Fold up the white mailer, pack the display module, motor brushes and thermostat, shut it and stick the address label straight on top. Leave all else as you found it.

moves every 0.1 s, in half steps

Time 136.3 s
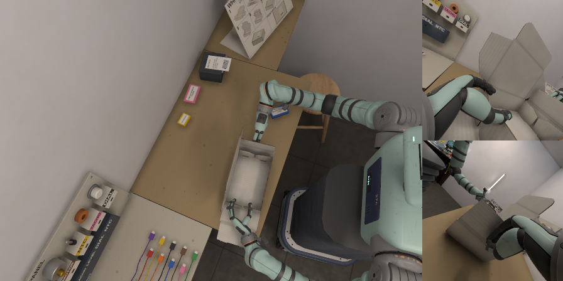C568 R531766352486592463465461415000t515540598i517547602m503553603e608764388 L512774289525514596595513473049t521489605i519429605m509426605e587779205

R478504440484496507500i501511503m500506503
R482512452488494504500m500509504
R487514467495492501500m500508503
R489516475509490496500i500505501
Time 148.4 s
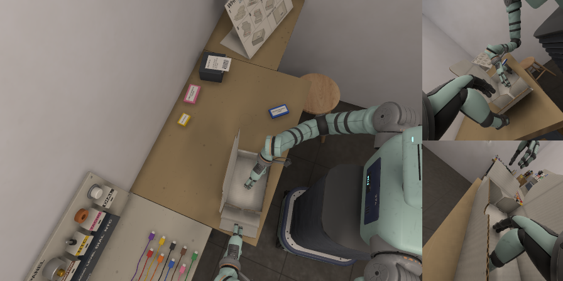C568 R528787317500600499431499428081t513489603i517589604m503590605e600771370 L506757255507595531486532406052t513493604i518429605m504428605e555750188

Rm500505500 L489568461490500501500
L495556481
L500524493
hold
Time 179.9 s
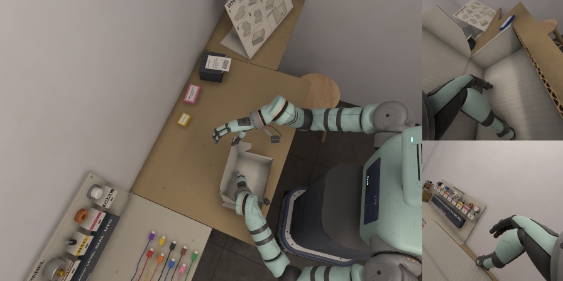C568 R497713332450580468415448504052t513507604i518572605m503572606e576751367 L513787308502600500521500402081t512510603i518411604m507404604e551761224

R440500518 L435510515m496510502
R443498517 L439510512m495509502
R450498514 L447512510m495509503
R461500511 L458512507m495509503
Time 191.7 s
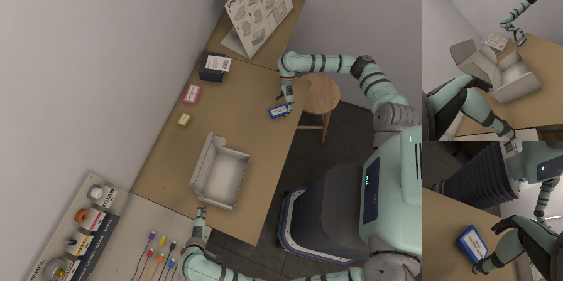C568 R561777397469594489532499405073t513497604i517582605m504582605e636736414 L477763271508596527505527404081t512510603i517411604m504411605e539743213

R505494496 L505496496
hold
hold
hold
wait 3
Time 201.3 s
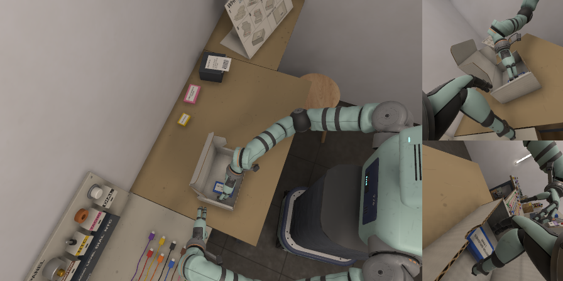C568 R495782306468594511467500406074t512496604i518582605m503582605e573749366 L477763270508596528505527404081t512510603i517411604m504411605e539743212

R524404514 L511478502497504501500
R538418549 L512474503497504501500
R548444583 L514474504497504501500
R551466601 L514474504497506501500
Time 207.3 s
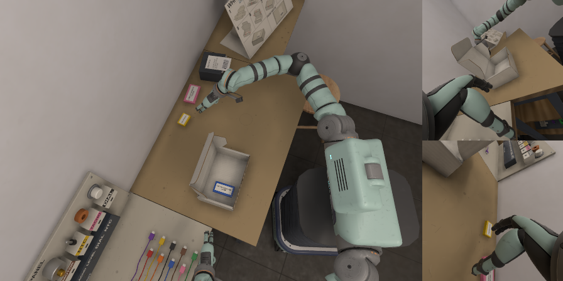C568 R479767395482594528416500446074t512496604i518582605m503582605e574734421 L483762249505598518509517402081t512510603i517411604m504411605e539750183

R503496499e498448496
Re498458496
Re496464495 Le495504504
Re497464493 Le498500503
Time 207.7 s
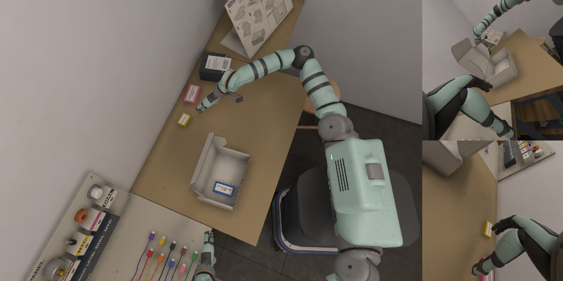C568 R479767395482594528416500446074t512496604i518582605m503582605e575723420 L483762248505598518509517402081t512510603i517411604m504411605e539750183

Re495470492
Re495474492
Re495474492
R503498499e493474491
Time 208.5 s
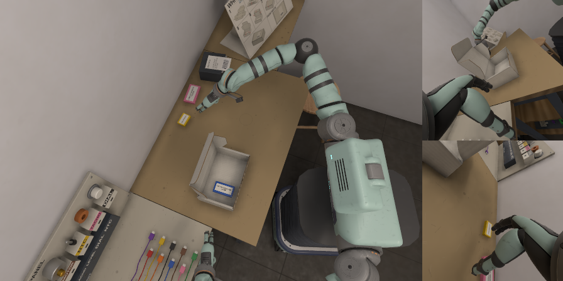C568 R479767396482594528416500446074t512496604i518582605m503582605e575710417 L483762248505598518509517402081t512510603i517411604m504411605e539750183

hold
hold
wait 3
Re495518504
Re498528508
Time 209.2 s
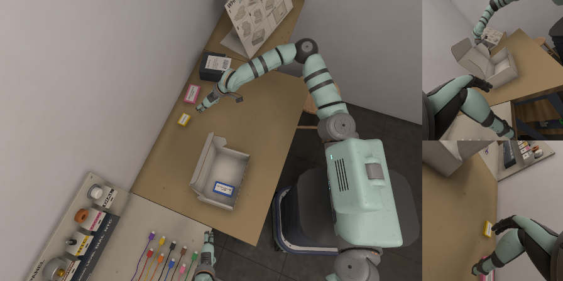C568 R479767395482594528416500446074t512496604i518582605m503582605e575711418 L483762248505598518509517402081t512510603i517411604m504411605e539750183

Re496528507
Re494528506
Re494530506
Re497526505
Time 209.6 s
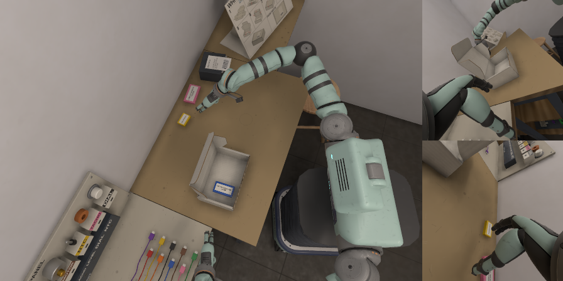C568 R479767396482594528416500446074t512496604i518582605m503582605e575717419 L483762249505598518509517402081t512510603i517411604m504411605e539750183

Re497528505
Re495528504
hold
hold
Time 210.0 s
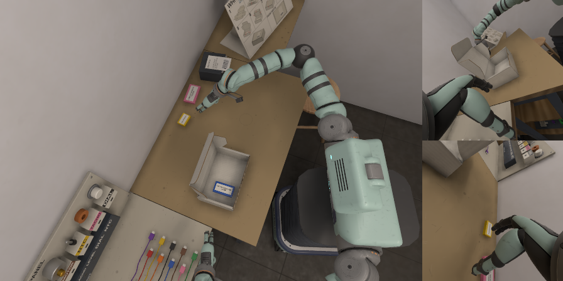C568 R479767396482594528416500446074t512496604i518582605m503582605e575721420 L483762249505598518509517402081t512510603i517411604m504411605e539750183

hold
hold
hold
R486502520500522500500
R468508541500544500500
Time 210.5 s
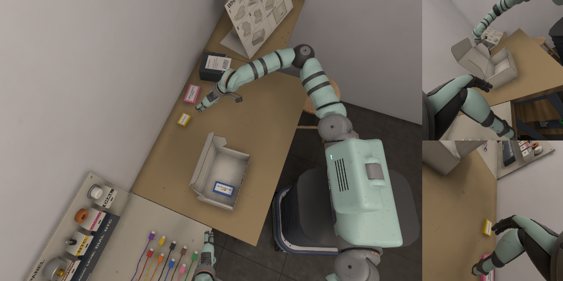C568 R478767397484594529413500451074t512496604i518582605m503582605e574722420 L483762248505598518509517402081t512510603i517411604m504411605e539750183

R462510547500554500500
R462508547502554501500
R464508548502554501500
R463508550502554501500
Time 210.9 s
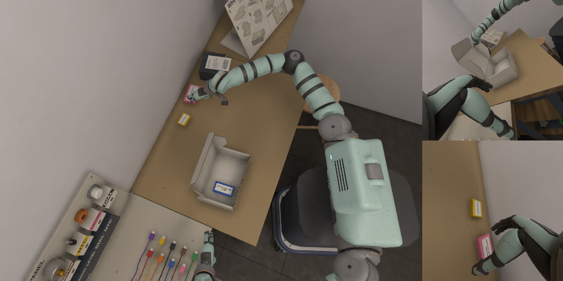C568 R470770408497594533401501489074t512496604i518582605m503582605e565726417 L483762249505598518509517402081t512510603i517411604m504411605e539750183

R462512552502554501500
R461518553502550501500
R465528551503538502500
R470534542503526502500
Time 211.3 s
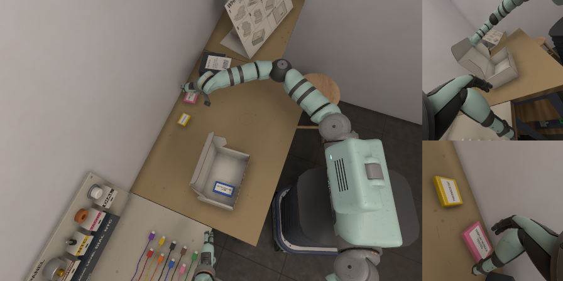C568 R461775420509594532403501524074t512496604i518582605m503582605e554731411 L483762248505598518509517402081t512510603i517411604m504411605e539750183

R485522526502514501500
R498506508
hold
hold
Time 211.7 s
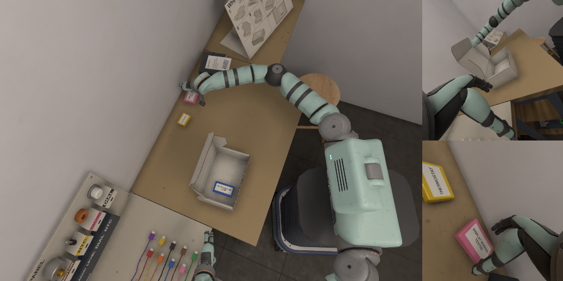C568 R459779423511594532405500530074t512496604i518582605m503582605e551733408 L483762248505598518509517402081t512510603i517411604m504411605e539750183

hold
hold
R501496498
R500496496
hold
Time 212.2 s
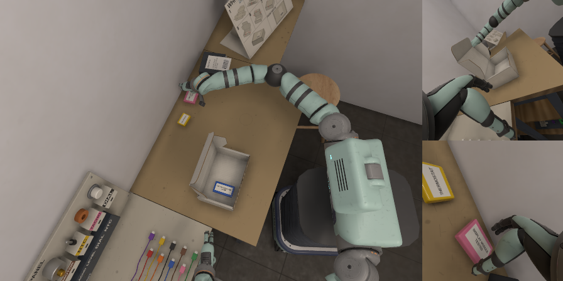C568 R459779423511594532405500530074t512496604i518582605m503582605e551733408 L483762249505598518509517402081t512510603i517411604m504411605e539750183

hold
hold
R505510503
R506524506
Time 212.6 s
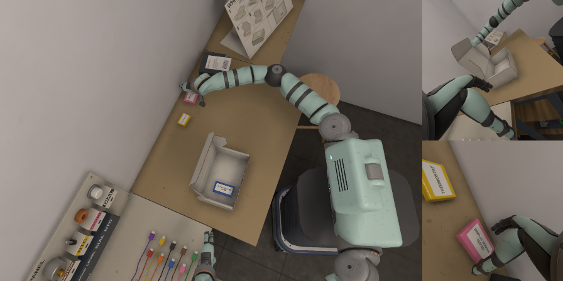C568 R459781423511594533405500530074t512496604i518582605m503582605e551733408 L483762248505598518509517402081t512510603i517411604m504411605e539750183

R504528505
R503526499
R504518498
R502508497
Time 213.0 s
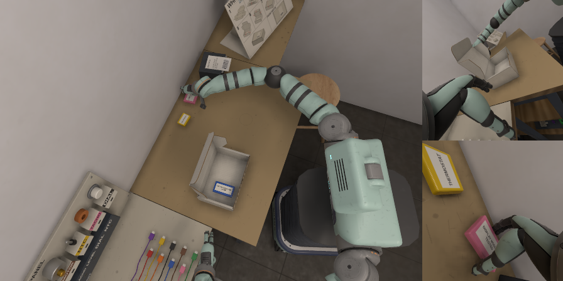C568 R459786423511594533405500530074t512496604i518582605m503582605e551736408 L483762249505598518509517402081t512510603i517411604m504411605e539750183

hold
R503498499
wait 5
R504494498
hold
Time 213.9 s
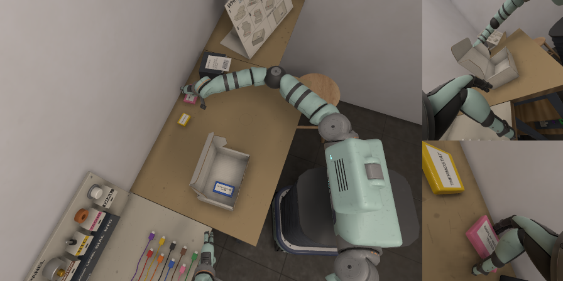C568 R459786423511594533405500530074t512496604i518582605m503582605e551736408 L483762248505598518509517402081t512510603i517411604m504411605e539750183

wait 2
Rt501505500i500495500m500495500
hold
Rt500505500i500495500
Rt500505500i500495500m500495500
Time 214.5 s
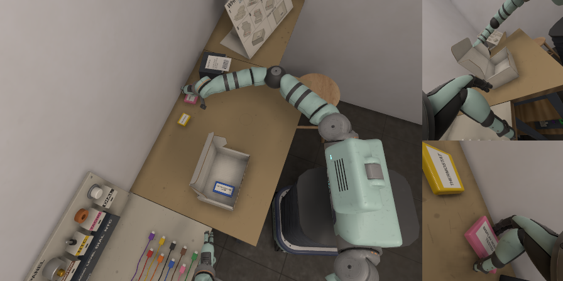C568 R459786423511594533405500530066t513500605i518578605m503578605e551736408 L483762248505598518509517402081t512510603i517411604m504411605e539750183

Rt500505500i500495500m500495500
Rt500505500i500495500m500495500
Rt500505500i500495500m500495500
Rt499500500i500495500m500495500
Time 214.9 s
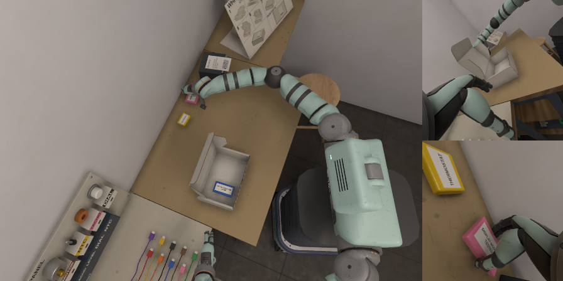C568 R459786423511594533405500530056t513504604i518573605m503573605e551736408 L483762248505598518509517402081t512510603i517411604m504411605e539750183

Rt500503500i500499500m500499500
Rt500509500i500496500m500499499
Rt501516500i500494500m500498500
Rt501516499i500492499m500496499
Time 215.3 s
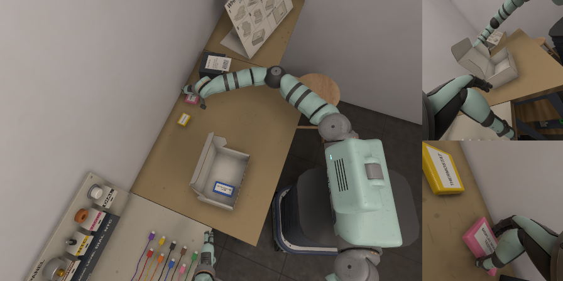C568 R459786423511594533405500530054t513506605i518572605m503573605e551736408 L483762248505598518509517402081t512510603i517411604m504411605e539750183

R507480497500498500500i500491499m500494499
R513452489500492500500
R522426478499482502500
R535408465500470500500
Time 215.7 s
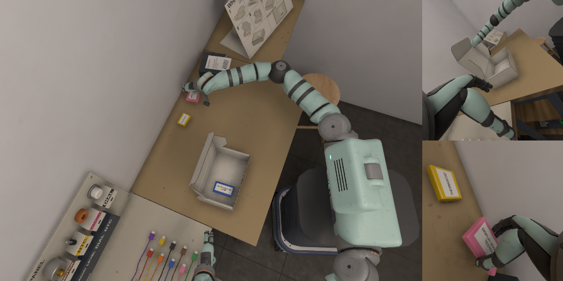C568 R462775420507594533402500520053t513506605i518572605m503572605e555732411 L483762249505598518509517402081t512510603i517411604m504411605e539750183

R556418454500458500500
R578452444500450500500
R591476438498444499500
R597486437498442499500
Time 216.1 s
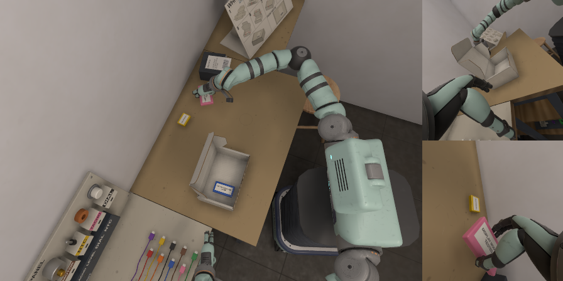C568 R479766408493594534402499482053t513506604i518572605m503572605e572723419 L483762249505598518509517402081t512510603i517411604m504411605e539750183

R597490437498442499500
R595490438498442499500
R595488436498442499500
R592488432498444496500
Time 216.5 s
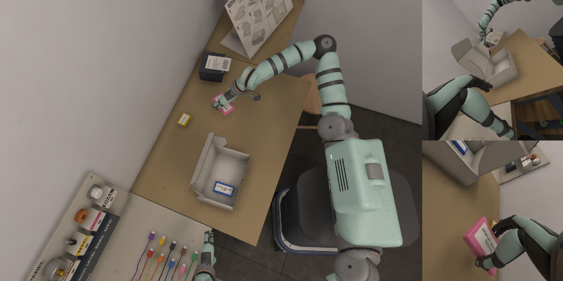C568 R499764394479594529418500442053t513506604i518572605m503572605e592711421 L483762249505598518509517402081t512510603i517411604m504411605e538750183

R583490420498446496500
R568490406498448499500
R559490395498450499500
R554492390498452499500
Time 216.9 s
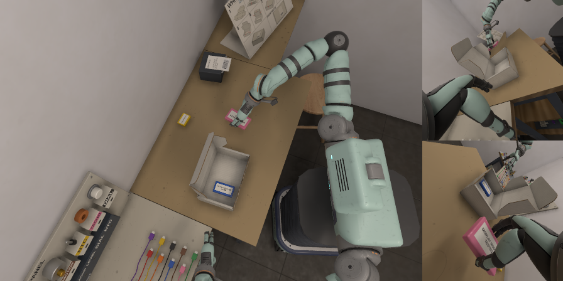C568 R513763373471594519446500416053t513506604i518572605m503572605e600705419 L483762248505598518509517402081t512510603i517411604m504411605e538750183

R544492389498458499500
R529492387498464499500
R504496385498476499500e401554510
R475500387498488499500
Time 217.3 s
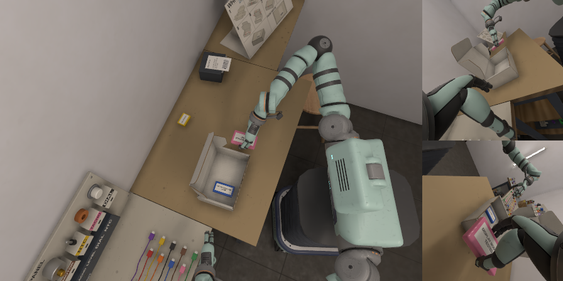C568 R517762349468594512466501406053t513506604i518572605m503572605e588712421 L483762249505598518509517402081t512510603i517411604m504411605e538750183

R457500385
R453500388
R452508406
R449522437
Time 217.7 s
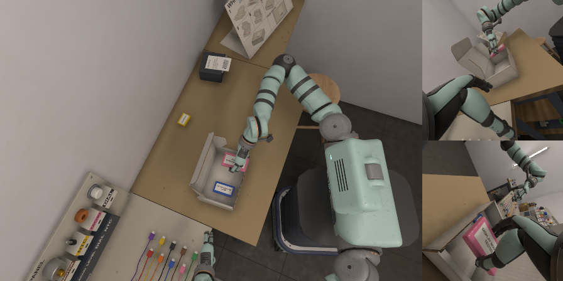C568 R506764327468594512467501406053t513506604i518572605m503572605e558724413 L483762248505598518509517402081t512510603i517411604m504411605e538750183

R460524466
R483512490
R498502499
hold
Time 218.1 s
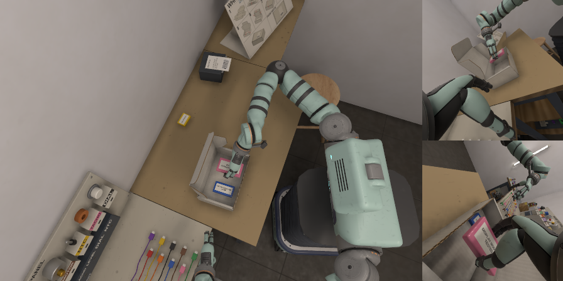C568 R502767324468594512467500406053t513506604i518572605m503572605e552728408 L483762248505598518509517402081t512510603i517411604m504411605e539750183

hold
hold
hold
R501498503
hold
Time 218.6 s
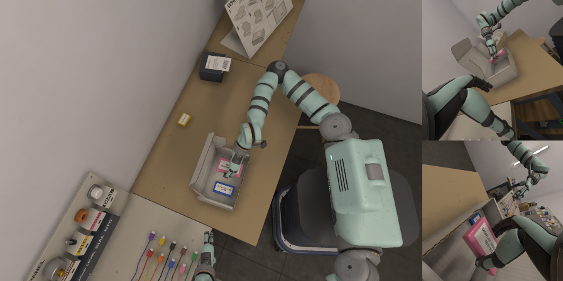C568 R501768325468594511467500406053t513506604i518572605m503572605e552729409 L483762248505598518509517402081t512510603i517411604m504411605e539750183

hold
R502496501
hold
R502500501
R502524501
R500548500
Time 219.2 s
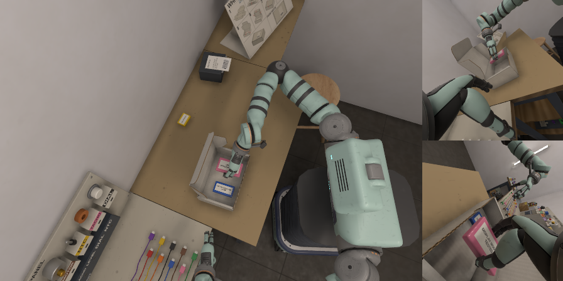C568 R501770325468594511467500406053t513506604i518572605m503572605e552730409 L483762248505598518509517402081t512510603i517411604m504411605e539750183

R500556500
R502552501
R502542501
R503530499
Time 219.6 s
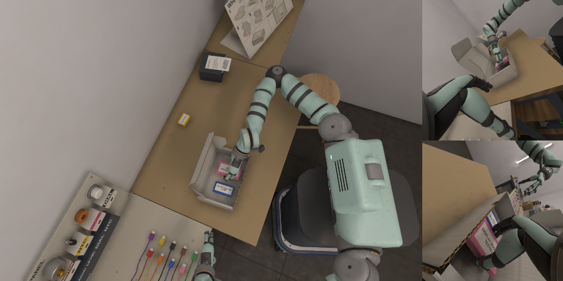C568 R501782325468594511467500406053t513506604i518572605m503572605e552737409 L483762248505598518509517402081t512510603i517411604m504411605e539750183

R503520499
R503512499
R503506499
hold
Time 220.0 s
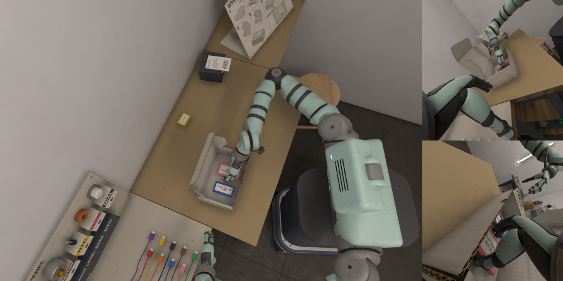C568 R501785325468594511467500406053t513506604i518572605m503572605e552739409 L483762248505598518509517402081t512510603i517411604m504411605e539750183

R502496501
hold
Rt500511500i499493500m500496500
Rt500504500i500498500m500499500
Rt500499500i500501500m500501500
Rt500499500i500501500m500501500
Rt500498500i500502500m500502500
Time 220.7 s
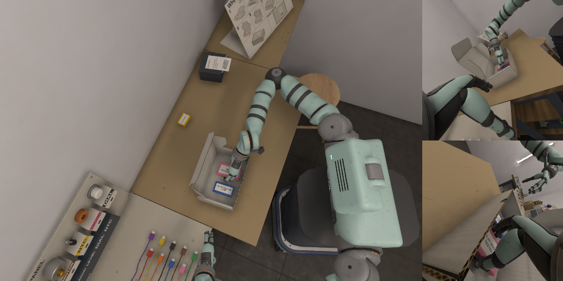C568 R501786325468594511467500406057t513504604i518573605m503574605e552739409 L483762248505598518509517402081t512510603i517411604m504411605e539750183

Rt500498500i500502500m500503500
Rt500495500i500506500m500506500
Rt500490500i500511500m500510500
Rt500488499i500511500m500513500
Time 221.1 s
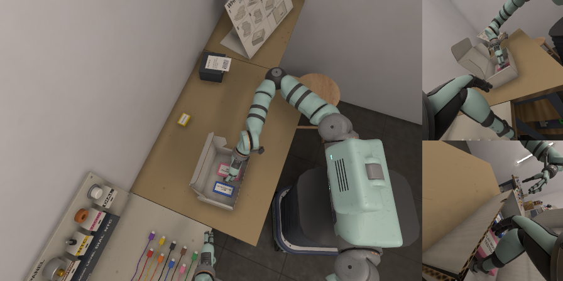C568 R501785325468594511467500406072t513497605i518582605m503581605e552739409 L483762248505598518509517402081t512510603i517411604m504411605e539750183

Ri500507500
Ri500504499m500505500
hold
hold
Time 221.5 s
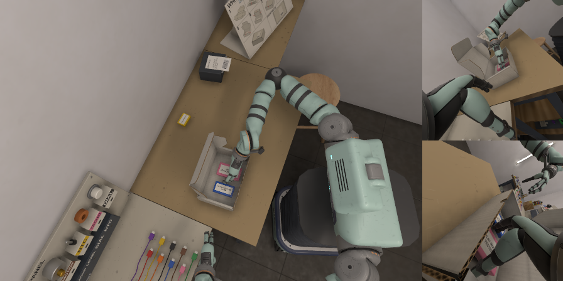C568 R501785325468594511467500406081t513491604i518588604m503589605e552739409 L483762248505598518509517402081t512510603i517411604m504411605e539750183

hold
Ri500501500
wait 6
R503496499
R503492499
R502480501
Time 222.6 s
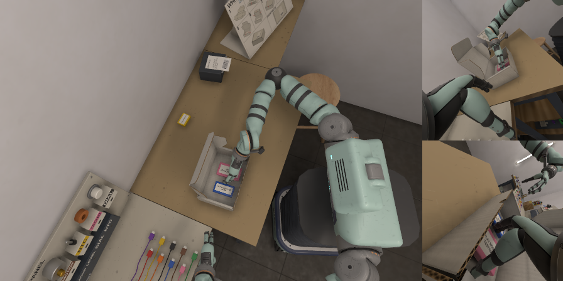C568 R501785325468594511467500406081t513491604i518589604m503589605e552739409 L483762248505598518509517402081t512510603i517411604m504411605e539750183

R503464502
R513428501
R525398508
R542408539
